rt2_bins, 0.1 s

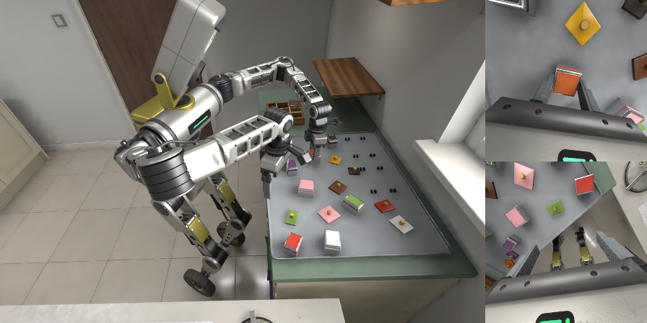R 402 -44 208, 0 0 -100, 0 -100 0, 110. L 425 298 52, 0 0 -100, 52 -85 0, 45. Base. Camera 599 -512 753, -41 62 -67, 87 49 -8

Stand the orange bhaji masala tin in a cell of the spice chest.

0 128 128 128 128 128 128 0 125 132 141 128 128 128 173 128 128 128
